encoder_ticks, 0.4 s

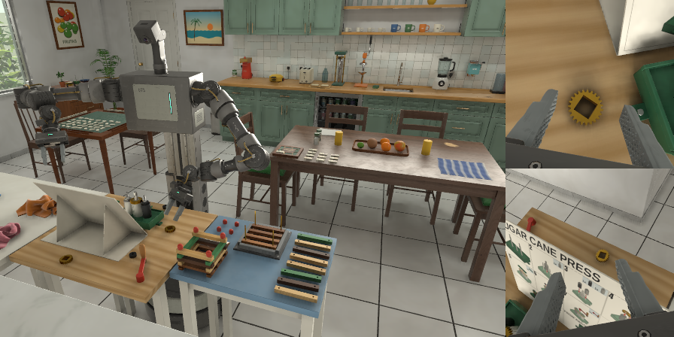R joints 86 63 -81 130 -54 -20 -66, 532 -254 365, 58 41 -70, 58 -82 -1, 53. L joints 35 46 -97 125 9 -59 -120, 376 151 74, 52 -32 -79, -52 -85 0, 66. Torso joints 915. Base. Camera 1569 827 880, -89 -22 -40, -24 97 -1
3024,2767,1122,3522,1431,1820,1299,53,2448,2576,946,3466,2156,1373,678,66,915,0,0,2048

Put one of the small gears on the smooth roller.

3024,2767,1122,3523,1430,1820,1300,53,2421,2528,942,3347,2182,1446,662,66,915,0,0,2048
